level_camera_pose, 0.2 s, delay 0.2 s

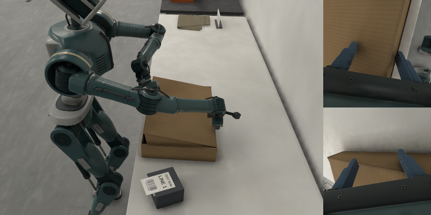R 273 927 1113, 18 80 58, -4 59 -80, 79. L -30 885 1141, 32 84 -44, -93 37 5, 76. Base. Camera 1811, 1 61 79, 100 -1 0
R568732528518580558496559420079 L492721535532584456407537505076 B500500500

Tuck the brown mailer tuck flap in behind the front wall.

R568732528518579558496560420079 L491722535525586456405530505083
